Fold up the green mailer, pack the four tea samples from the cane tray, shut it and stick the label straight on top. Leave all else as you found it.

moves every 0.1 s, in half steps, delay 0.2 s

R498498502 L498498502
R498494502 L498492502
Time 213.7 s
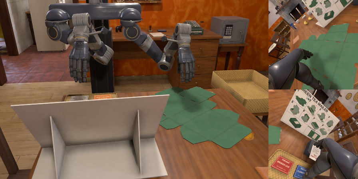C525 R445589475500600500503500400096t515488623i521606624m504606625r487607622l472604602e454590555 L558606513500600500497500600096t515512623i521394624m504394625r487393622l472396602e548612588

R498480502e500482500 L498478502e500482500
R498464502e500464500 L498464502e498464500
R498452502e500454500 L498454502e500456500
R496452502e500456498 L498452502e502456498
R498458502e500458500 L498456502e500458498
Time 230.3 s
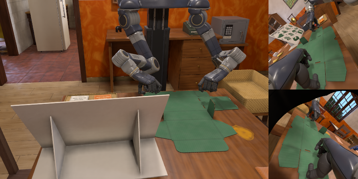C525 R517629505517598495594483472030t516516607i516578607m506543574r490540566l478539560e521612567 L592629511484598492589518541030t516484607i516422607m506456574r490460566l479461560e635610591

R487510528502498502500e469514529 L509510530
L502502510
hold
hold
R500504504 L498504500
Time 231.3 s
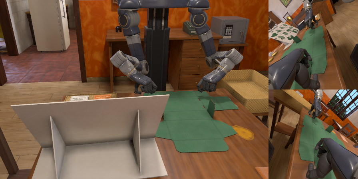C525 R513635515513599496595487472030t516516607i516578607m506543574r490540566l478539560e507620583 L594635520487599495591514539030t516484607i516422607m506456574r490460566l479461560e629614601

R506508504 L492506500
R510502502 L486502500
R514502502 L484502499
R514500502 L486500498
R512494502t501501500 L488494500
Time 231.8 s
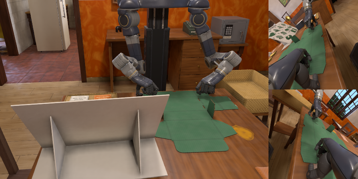C525 R516637516513599496595486471030t516516607i516578607m506543574r490540566l478539560e503621587 L593637520488599495591513539030t515484607i516422607m506456574r490460566l479461560e628615601

R510484500 L488484502
R512470502t502503499 L484470503
R516460503 L480460503t502497498
R524456503t503505497e531492479 L474458503498502504500t503495497e517490483
R532458501498500494500e529492483 L466460501498500506500
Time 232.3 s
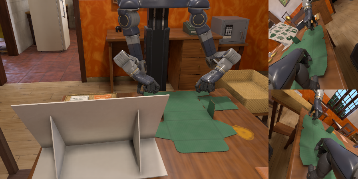C525 R517633516513599496595486471033t514513609i516578607m506543574r490540566l478539560e505621586 L591633519488599495591513539033t514487609i516422607m506456574r490460566l479461560e629614600

R542466503498502488500t504506497e514498502 L454468499496498512500t504494497
R552478502495504482500e497504524 L444478500495496518500
R558494500493508476500t505504498 L440494498493492522500t503496498
R552510496491514474500 L444508496489486524500
R534518493491516478500t504496501 L458516495491484522500t503504501
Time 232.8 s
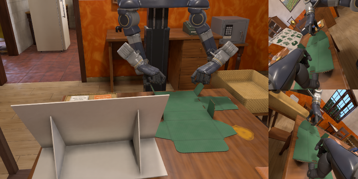C525 R527622517522597492592477469025t515521605i516578607m506543574r490540566l478539560e511619583 L582621519480597490589523540025t515480605i516422607m506456574r490460566l479461560e631613597

R524506491491514480500t501495501e314502550 L470518495493486518500t502507502
R520492495491512482500t500496501e351484527 L476502499491488516500t501505501
R520496501493514484500t499496501e397478525 L480498499490488512500t500505501
R520504503494514486500t499497501e431480528 L482502499490486510500t499504501e346510503
R520510501494516488500t499497500e453482528 L482506497492484508500t499503500e318494490
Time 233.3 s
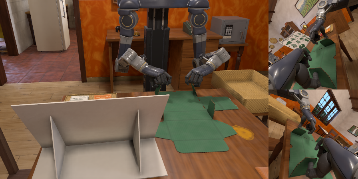C525 R535623515536592482582460460028t518517606i516578607m506543574r490540566l478539560e477621597 L573624517465591479578541548028t518482606i516422607m506456574r490460566l479461560e609621606

R520512499494516490500t499498500 L478508497494484508500t499502500e343476487
R522520499498520496500t499499500 L476520499500480502500t499501499e376466502
R524536499504526504500t499500499 L478536497506474496500e399462517
R520538497506524510500t499500499 L482542499510478490500t499500499e433470520
R512530498508516514500 L490536498514484486500e468484515
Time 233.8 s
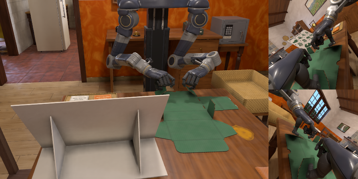C525 R541628515538589473571454448031t517515607i516578607m506543574r490540566l478539560e465617603 L567627516464588468566548559031t516485607i516422607m506456574r490460566l479461560e569618605

R502510498506502508500t499500500 L500510500510496490500e504502502
R492482502500488500500 L510482504500512500500t500500499e536518487
R484470505498482498500 L518470503496520504500e551524474
R478470503498480498500 L524470503496520502500e561526470
R474474501498478498500 L528472503498520502500e577528473
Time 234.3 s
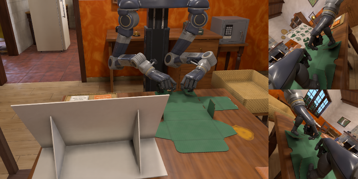C525 R542630515532592476572460443030t515516607i516578607m506543574r490540566l478539560e468618603 L566630515471592473567540563030t516484607i516422607m506456574r490460566l479461560e563615607

R474478501498480500500 L528484509500518502500t500501500e602526495
R478486501500488502500 L523506517504512500500e641520533
R484494501502494502500t501500500 L518506509504508498500e679504542
R486496500502494502500 L516486493498506498500e670486512
R486498498502494504500 L514484490498506500500
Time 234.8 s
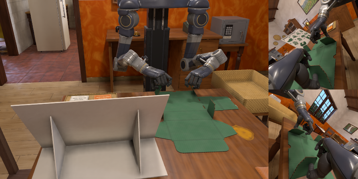C525 R535625514535592480580460456030t515515607i516578607m506543574r490540566l478539560e475620601 L573627518468592479576539553030t516484607i516422607m506456574r490460566l479461560e590622605

R486500496502494504500 L512492494500506500500
R484500497 L514496498500504498500
R484498499500496504500 L514498500500504496500
R484498501502494504500 L514498500502506498500
R486498500502494502500 L516498499502506498500
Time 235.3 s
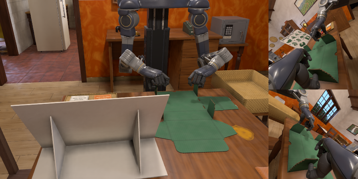C525 R531624514534593483583462459030t516515607i516578607m506543574r490540566l478539560e484622598 L577624516468593480579537549030t516484607i516422607m506456574r490460566l479461560e617619605

R486498498502494504500 L514498500502506498500
R486498498502494504500e549496474 L514498500502504496500
R478500487502492506500e564490450 L524500489502508494500
R463504467504488512500 L539502471504512490500
R456502453506486514500 L549502456508514486500
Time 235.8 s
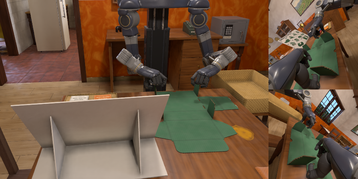C525 R527624513531594487587466464030t516515607i516578607m506543574r490540566l478539560e498622592 L582624515470594484583534545030t516484607i516422607m506456574r490460566l479461560e625616602

R444504450506486514500 L559506456506514486500
R430510454504488514500e483480416 L569512462504510488500
R423514458502490512500e440496442 L575514466504508490500
R417520461500492510500e420500455 L581518469504508490500
R415522461500494510500e421496461 L583520471502508490500
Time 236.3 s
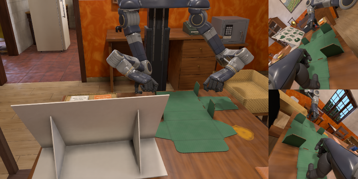C525 R512626500521598495594478474030t516515607i516578607m506543574r490540566l478539560e510616566 L599627504480598492591521536030t516484607i516422607m506456574r490460566l479461560e641605588

R423520466502494510500e435490466 L575518474502508492500
R439514476502496508500e453488472 L559514480502506494500
R468506489 L532508491
R490502498
L500498502
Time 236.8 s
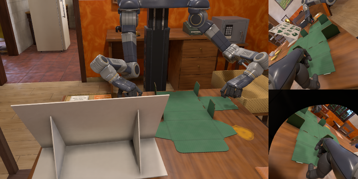C525 R492632491514599498597486479030t516515607i516578607m506543574r490540566l478539560e492614556 L618632497486599496594514530030t516484607i516422607m506456574r490460566l479461560e647596579

hold
hold
R500504500 L498504500
R502510500 L496512502
R504520500 L496520502
R504526500 L496524500
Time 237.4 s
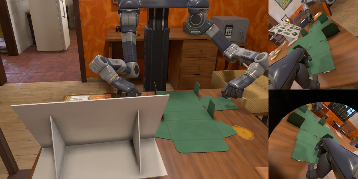C525 R492632491514599497597486479030t516515607i516578607m506543574r490540566l478539560e491614555 L619632497486599496594514530030t516484607i516422607m506456574r490460566l479461560e647596579

R502522502 L494520500500500498500
R502512502 L494514502
R508504502498500500500 L490504502
R512502502 L486502500t501500500
R514502502t500501500 L484502501
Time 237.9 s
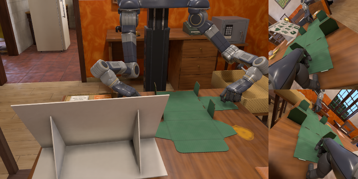C525 R493637491514599497597486479030t516515607i516578607m506543574r490540566l478539560e491615557 L618637497487599496594513530030t515484607i516422607m506456574r490460566l479461560e646597579

R514500502 L484500501t501499500
R510494502 L486494502
R510486502 L488486502500500502500e506494498
R512474504500498498500t501503498 L486474500
R514464504t501504497 L482464501t502496498
